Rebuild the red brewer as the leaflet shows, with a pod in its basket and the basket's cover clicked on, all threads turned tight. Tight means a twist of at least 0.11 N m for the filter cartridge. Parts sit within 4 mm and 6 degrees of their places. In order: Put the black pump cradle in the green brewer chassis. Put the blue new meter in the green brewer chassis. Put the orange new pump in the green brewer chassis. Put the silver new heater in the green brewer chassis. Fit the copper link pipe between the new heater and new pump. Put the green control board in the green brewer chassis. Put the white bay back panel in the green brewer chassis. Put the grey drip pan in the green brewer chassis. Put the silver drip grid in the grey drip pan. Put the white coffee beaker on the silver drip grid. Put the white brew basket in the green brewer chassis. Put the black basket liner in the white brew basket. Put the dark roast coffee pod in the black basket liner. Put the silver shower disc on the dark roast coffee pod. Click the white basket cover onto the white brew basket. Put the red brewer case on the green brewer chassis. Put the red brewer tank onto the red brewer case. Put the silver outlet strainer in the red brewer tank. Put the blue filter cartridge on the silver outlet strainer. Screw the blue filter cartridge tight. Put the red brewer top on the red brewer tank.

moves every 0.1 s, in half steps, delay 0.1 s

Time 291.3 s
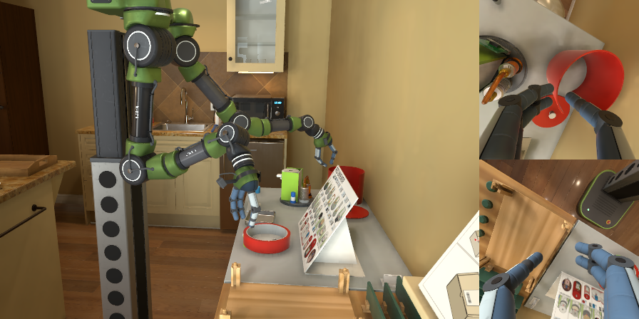C514 R502612516500600499451500587049t500466646i512533647m488532647e418586561 L609621724527596504595473516018t500518646i512484646m488483646e496566688

L505500489501502498500
hold
hold
hold
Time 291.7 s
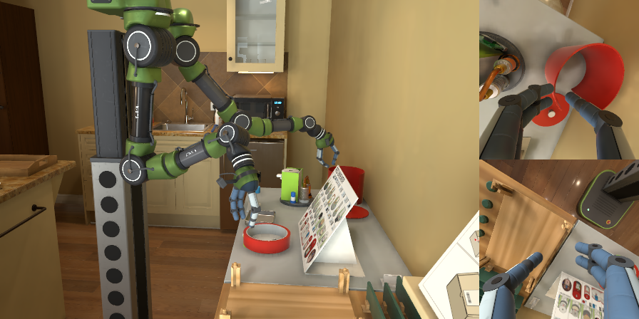C514 R502612516500600499451500587049t500466646i512533647m488532647e418586561 L610622722527596504595472514018t500518646i512484646m488483646e497565687

hold
hold
hold
L498496499
hold
L499496497
L499496497
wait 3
L498504499
L498514499
L498526499
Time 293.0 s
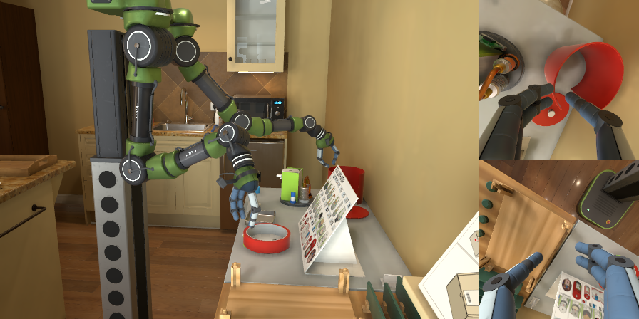C514 R502612516500600499451500587049t500466646i512533647m488532647e418586561 L611621722528596504595472514018t500518646i512484646m488483646e497565687

L499536497499498502500
L499542497
L498542499
L498534499
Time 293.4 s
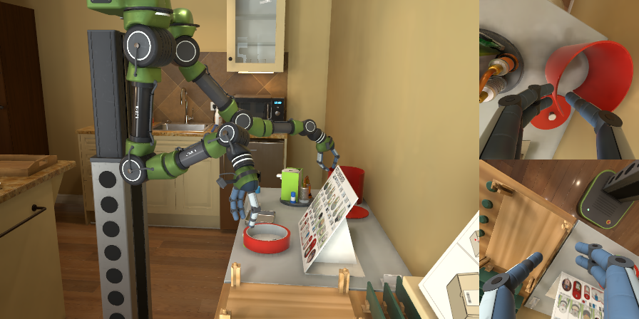C514 R502612516500600499451500587049t500466646i512533647m488532647e418586561 L611628722527596504595473515018t500518646i512484646m488483646e499564688

L498524499
hold
hold
hold
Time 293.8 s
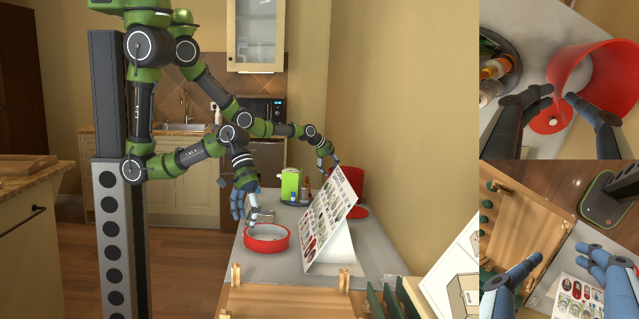C514 R502612516500600499451500587049t500466646i512533647m488532647e418586561 L611632722527596504595473515018t500518646i512484646m488483646e500563688

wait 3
L496500500
hold
hold
L498498499
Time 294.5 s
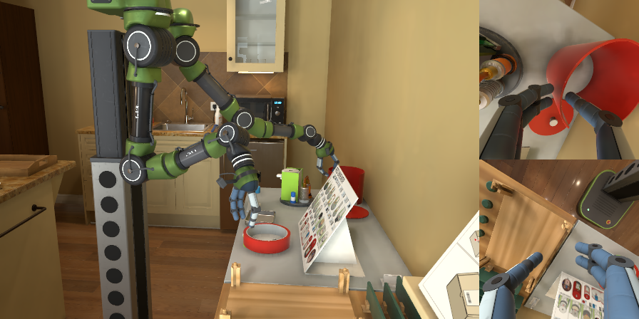C514 R502612516500600499451500587049t500466646i512533647m488532647e418586561 L611633722527596504595473515018t500518646i512484646m488483646e500563688

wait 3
Lt500495500i500504500m500505500
hold
Lt500495500i500504500m500505500
Lt500495500i500504500m500505500
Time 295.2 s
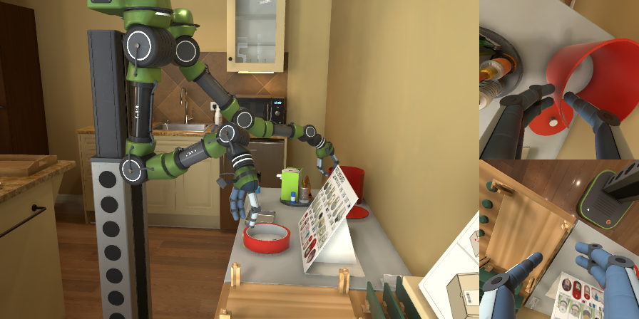C514 R502612516500600499451500587049t500466646i512533647m488532647e418586561 L611633722527596504595473515011t500514646i512487646m488487647e500563688

Lt500495500i500504500m500505500
Lt500495500i500504500m500505500
Lt500495500i500504500m500502500
Lt500499500i500505500m500500499
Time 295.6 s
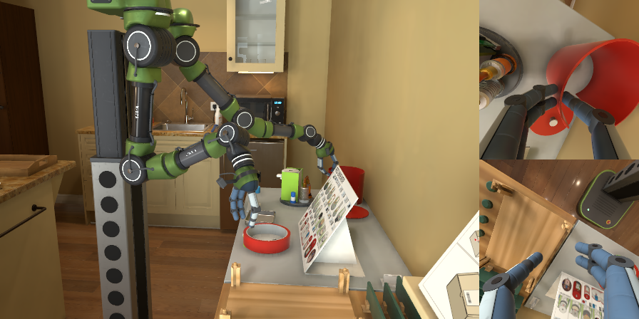C514 R502612516500600499451500587049t500466646i512533647m488532647e418586561 L611633722527596504595473515002t500510646i512490646m488491647e500563688

Lt500494497i500504498m500506497
Lt500482490i500513494m500516493
Lt500472481i500521488m500524488
Lt500470479i500523487m500524487
L496492498m500524487
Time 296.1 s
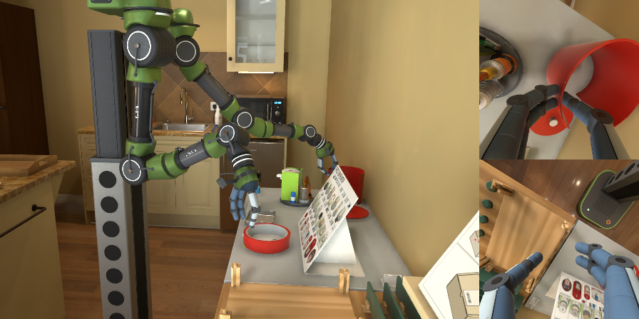C514 R503612516500600499451500587049t500466646i512533647m488532647e418586561 L611633722526596504595473515000t500507644i512493646m488493646e500563688

L496482498
L496458498501502498500t500471481
L496428496
L490398484501508498500
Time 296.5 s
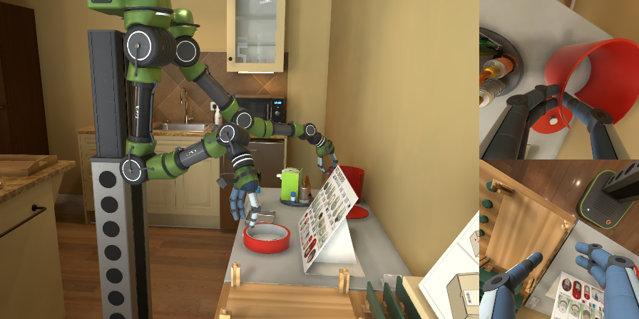C514 R503612516500600499451500587049t500466646i512533647m488532647e418586561 L611630722526596504595474515000t500507645i512492646m488493646e500563688

L482380469501516498500
L472376450501526498500
L465376437501532498500
L460380428501538498500
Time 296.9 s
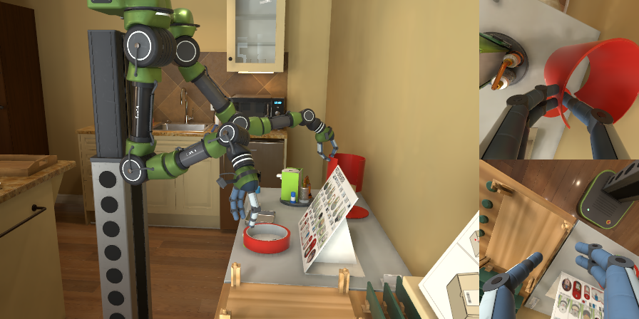C514 R502612516500600499451500587049t500466646i512533647m488532647e418586561 L607609715527596501596473503000t500507645i512493646m488493646e494568685

L459382426501540498500
L457382425499540497500
L457382425499540497500
L457382425498540499500
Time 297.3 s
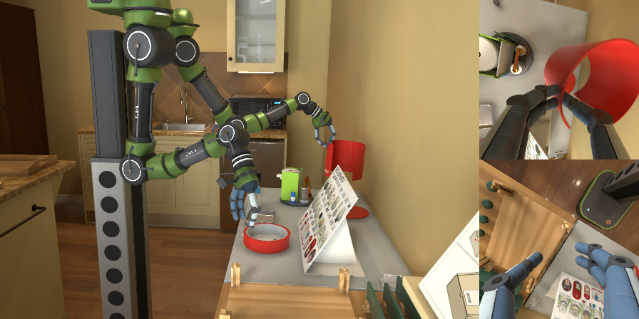C514 R502612516500600499451500587049t500466646i512533647m488532647e418586561 L602592705527596496595472485000t500507645i512493646m488493646e492570683

L458382423500542500500
L458382423500540500500
L457382425501540498500
L458386423499542497500
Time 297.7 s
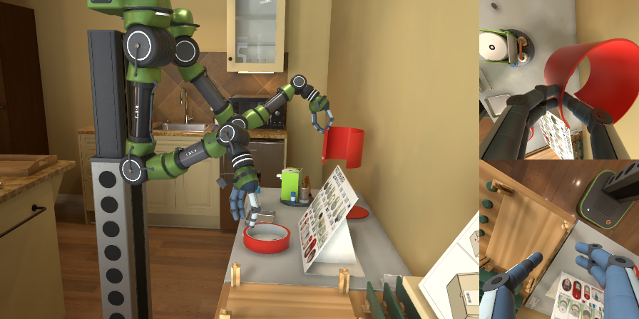C514 R502612516500600499451500587049t500466646i512533647m488532647e418586561 L595573692526596491589473464000t500507645i512493646m488493646e493569682

L456394419498544499500
L453414416498546499500
L451440410498548499500
L452466409498548499500
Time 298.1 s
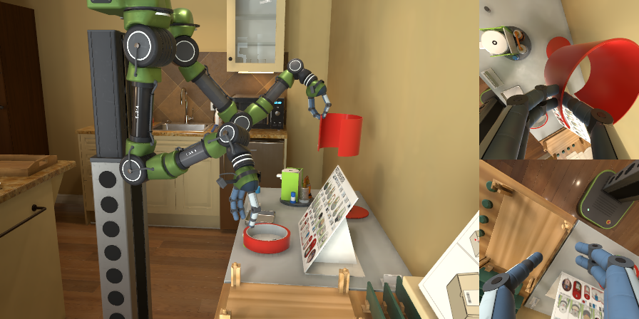C514 R502612516500600499451500587049t500466646i512533647m488532647e418586561 L587556677523596484575472441000t500507645i512493646m488493646e499566681

L452484409498550499500
L450492409498550499500
L450496409498550499500t500471480i500523487m500523488
L450496409498548499500
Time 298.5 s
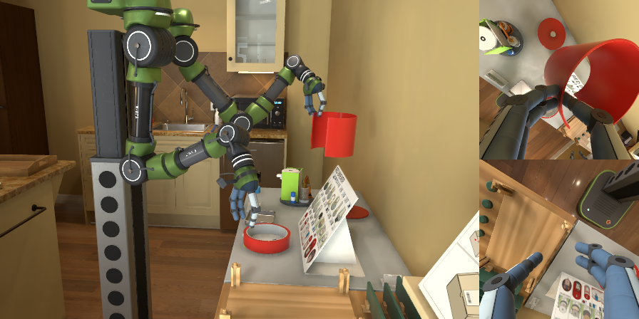C514 R502612516500600499451500587049t500466646i512533647m488532647e418586561 L580555664518596479559472424000t500507645i512493646m488493646e499566678

L451498410498548499500
L451500410496548498500
L451502410496548498500
L451514410496548498500
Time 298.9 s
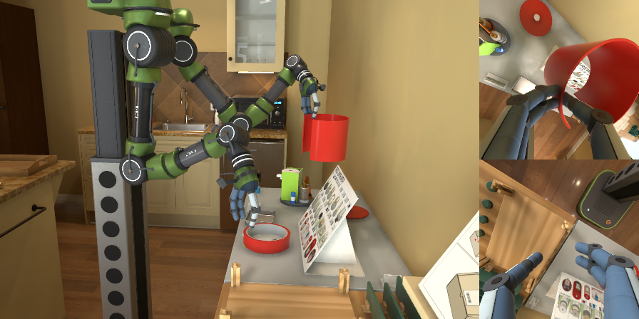C514 R502612516500600500451500587049t500466646i512533647m488532647e418586561 L571555647511596474532472410000t500507645i512493646m488493646e498567672

L451538410498548499500
L453564416498546499500
L455586421498542499500
L462586434496536498500
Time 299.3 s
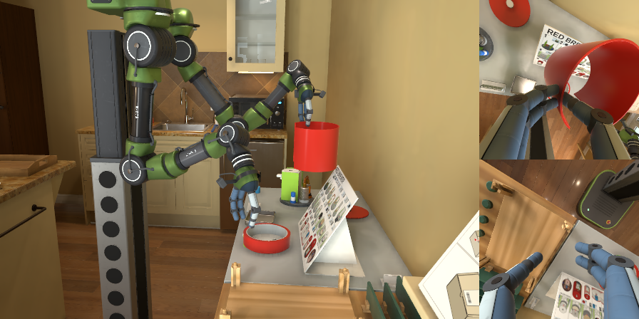C514 R502612516500600500451500587049t500466646i512533647m488532647e418586561 L563564632504596472507472404000t500507645i512493646m488493646e493571666

L470572449497526501500
L479548467497518501500
L488524483
hold
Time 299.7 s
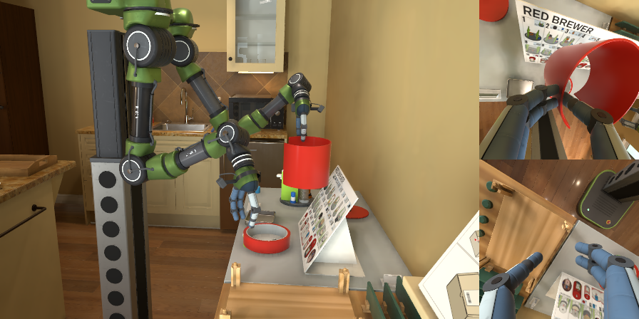C514 R502612516500600500451500587049t500466646i512533647m488532647e418586561 L559574625500596471495471404000t500507645i512493646m488493646e488574663

hold
hold
L497498501496500498500
hold
B500502500
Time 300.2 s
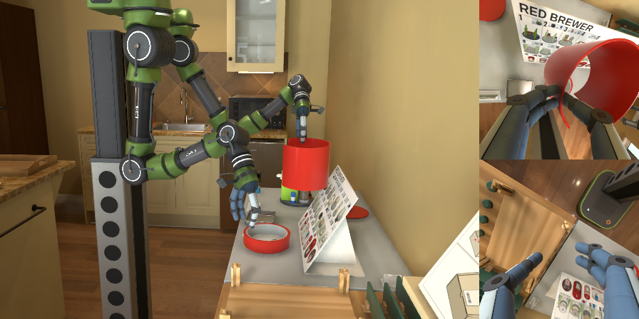C514 R502612516500600500451500587049t500466646i512533647m488532647e418586561 L559575625500596471495471404000t500507645i512493646m488493646e488574663

B500507499
B500516499
B500524499
B501533499
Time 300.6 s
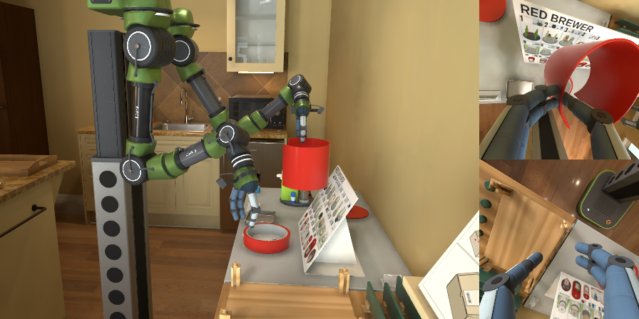C514 R503612519500600500452500588049t500466646i512533647m488532647e419586567 L560575628500596471494471405000t500507645i512493646m488493646e489574669

B501540499
B501547499
B500552498
B501558498
